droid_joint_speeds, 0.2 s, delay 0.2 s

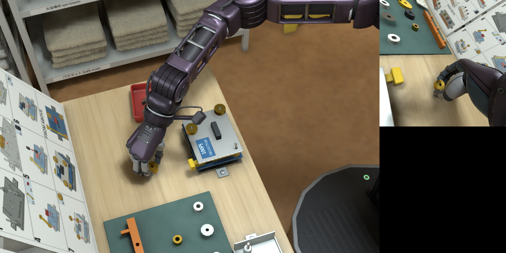R joints 87 32 -92 69 84 -49 7, 647 -104 864, 0 1 -100, 85 53 0, 21, tips 13 20 105, 20 53 106, 6 53 105, -8 34 56, -17 33 50. Torso joints 570. Base. Camera 766 552 1923, -18 -56 -81, -94 34 -3

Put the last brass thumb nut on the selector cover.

[0.12, 0.03, 0.05, 0.06, 0.04, -0.14, 0.02, 0.96, -0.002, -0.006, 0.004, -0.004, -0.005, 0.000, 0.000, 0.000, 0.000, 0.000, 0.000, -0.007, 0.002, 0.000, -0.005, 0.000, 0.000, 0.000, 0.00]
